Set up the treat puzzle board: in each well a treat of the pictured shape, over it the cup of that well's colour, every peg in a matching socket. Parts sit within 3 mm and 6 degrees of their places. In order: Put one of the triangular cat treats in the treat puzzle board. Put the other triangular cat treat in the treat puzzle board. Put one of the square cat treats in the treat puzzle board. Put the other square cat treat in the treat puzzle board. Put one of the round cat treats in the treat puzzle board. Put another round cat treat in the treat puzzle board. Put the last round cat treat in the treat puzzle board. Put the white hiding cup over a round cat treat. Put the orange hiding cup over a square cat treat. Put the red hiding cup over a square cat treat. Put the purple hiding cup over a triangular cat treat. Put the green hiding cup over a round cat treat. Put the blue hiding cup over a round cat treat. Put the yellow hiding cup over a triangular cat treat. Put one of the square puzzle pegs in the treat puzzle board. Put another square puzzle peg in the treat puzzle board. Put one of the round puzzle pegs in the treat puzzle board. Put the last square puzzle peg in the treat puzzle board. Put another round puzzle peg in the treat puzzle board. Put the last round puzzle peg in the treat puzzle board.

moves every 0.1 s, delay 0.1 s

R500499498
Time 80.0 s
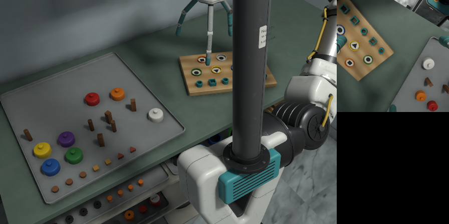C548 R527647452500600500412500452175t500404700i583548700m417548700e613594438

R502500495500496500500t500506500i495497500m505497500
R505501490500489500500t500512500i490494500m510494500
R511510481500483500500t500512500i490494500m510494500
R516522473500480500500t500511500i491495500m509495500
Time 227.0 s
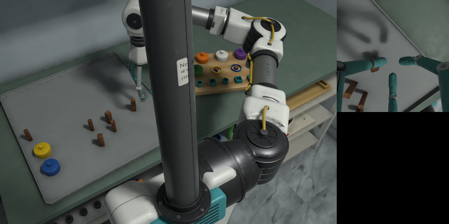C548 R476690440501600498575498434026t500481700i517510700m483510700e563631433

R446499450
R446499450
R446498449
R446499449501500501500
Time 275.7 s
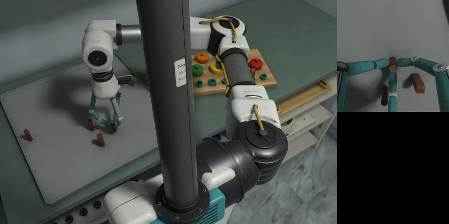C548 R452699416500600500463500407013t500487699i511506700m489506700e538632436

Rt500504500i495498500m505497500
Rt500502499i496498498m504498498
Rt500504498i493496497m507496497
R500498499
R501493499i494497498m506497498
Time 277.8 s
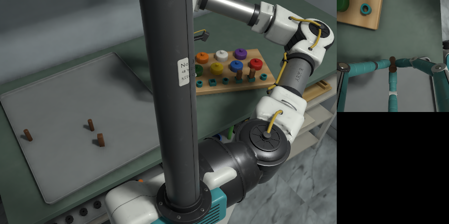C548 R512678441502600507485507401010t500488699i510506700m490506700e597627417

R568498527503493498500
R568498527503493498500
R568498527503493498500
R568499526503493498500
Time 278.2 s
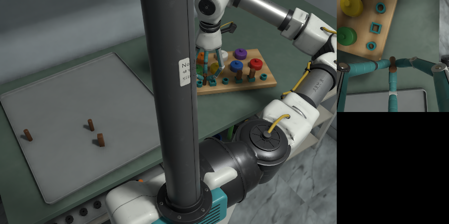C548 R534678451503599510493511401010t500488699i510506700m490506700e611630405

R568499527503493497500
R568499527503493497500
R568498527503494497500
R568498527503494498500
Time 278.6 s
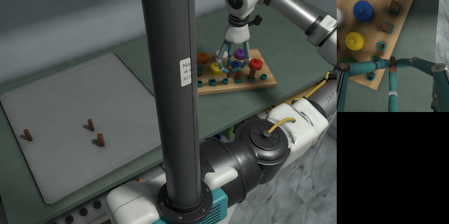C548 R554678459504599513500513401010t500488699i510506700m490506700e618631397

R568499526503493498500
R567502526503493498500e515505478
R563508525503493497500e512506481
R548519518502494497500e510506484
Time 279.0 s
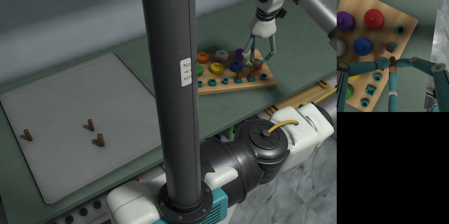C548 R578679469505599516509516402010t500488699i510506700m490506700e625633387

R530527511502495498500e509505486
R515528503502496498500e506504489
R505522500
R501513499t500503499i494496497m506496497
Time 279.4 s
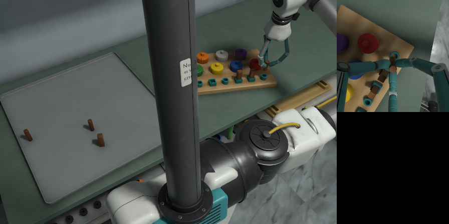C548 R589686473506598518514517402010t500488699i510506700m490506700e627634384

hold
hold
hold
R499499499
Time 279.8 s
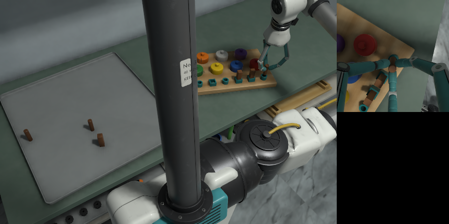C548 R589689473506598519515518403010t500488699i510505699m490505699e627634382

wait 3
R499498499
hold
hold
R499500498502499501500
R499502497
R499503495
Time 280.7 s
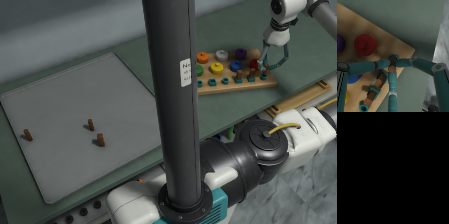C548 R589690473506598520515518403010t500488699i510505699m490505699e628634382

hold
R500502500495500502500
R502502505488500504500
R502504508484500506500
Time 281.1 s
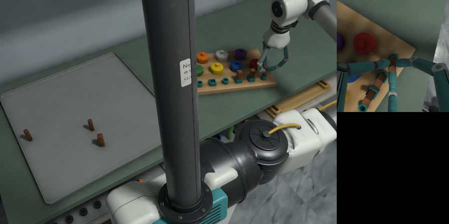C548 R589691473504598518516517403010t500488699i510505699m490505699e627634383

R502506508485500506500
R502506505490500504500
R501505502
hold
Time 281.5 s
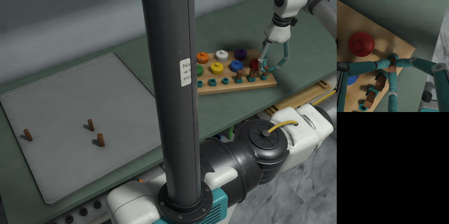C548 R589693474498600503515503401010t500488699i510505699m490505699e623634390

hold
hold
hold
R499499499500500500500t500502499i497499499m503499499
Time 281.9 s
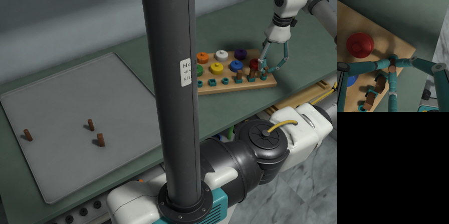C548 R589694475498600502515502401010t500488699i510505699m490505699e623634390

R499500499t500499500i500500501m500500501
Ri501500500m499500500
Rt500498500i501501500m499501500
Rt500498500i502501499m498501499
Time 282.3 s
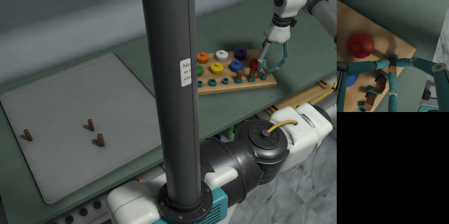C548 R589694475498600502515502401012t500486699i511506700m489506700e623634390

Rt500497500i503502500m497501500
Rt500498500i503502500m497502500
Rm497502500
Rt500499500i502501500
